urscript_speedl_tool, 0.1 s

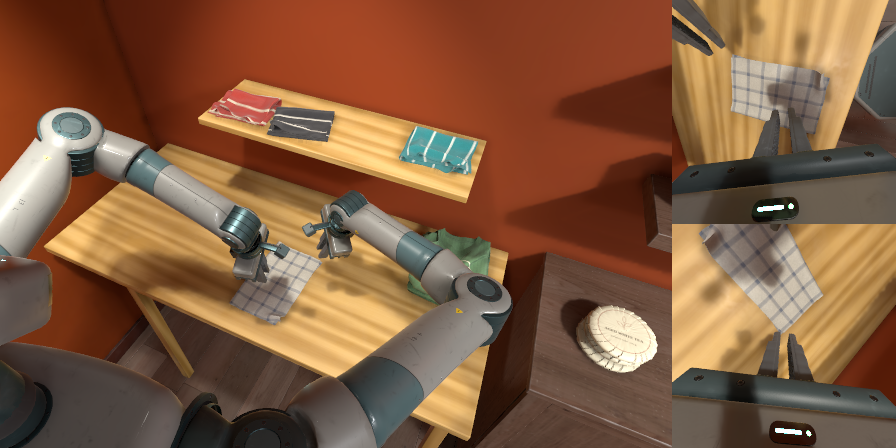R -23 889 711, -25 92 29, -21 -35 91, 14. L -176 878 624, 4 97 24, -15 25 -96, 16. Base. Camera 983, 1 74 67, 100 -2 0

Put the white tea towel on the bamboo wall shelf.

speedl(in_tool([0.017, -0.004, -0.005, 0.15, -0.15, 0.51]), a=5) # right
rq_move(227) # right
speedl(in_tool([-0.017, -0.085, 0.017, -0.15, 0.11, -0.09]), a=5) # left
rq_move(223) # left
set_base([0.000, 0.000, 0.00])
